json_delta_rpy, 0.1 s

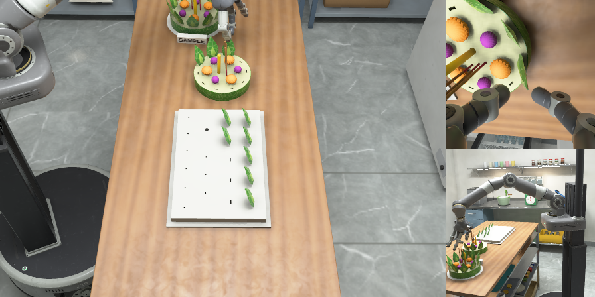R 770 21 131, 3 -29 -96, 62 76 -21, 25, tips 0 -25 175, 30 124 157, 0 23 178, -30 124 157. Base. Camera 183 -1234 1293, 25 55 -80, 92 -40 1

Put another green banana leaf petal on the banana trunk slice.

{"arm": {"position": {"x": -2.6, "y": -6.6, "z": 17.6}, "rotation": {"roll": 0.0, "pitch": -0.2, "yaw": -5.7}}}
